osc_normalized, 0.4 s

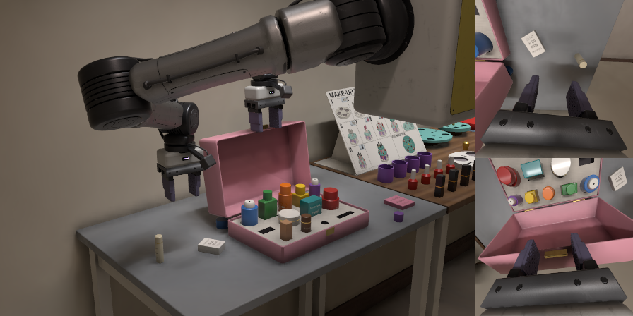R 484 -10 259, -7 0 -100, 0 100 0, 55. L 457 276 153, 0 0 -100, 15 99 0, 50. Base. Camera -498 897 580, 74 -61 -29, -64 -77 -1

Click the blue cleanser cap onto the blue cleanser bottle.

[0.002, 0.000, -0.008, 0.000, 0.000, 0.000, 0.67, 0.000, 0.000, 0.000, 0.000, 0.000, 0.000, -0.05, 0.000, 0.000, 0.000]
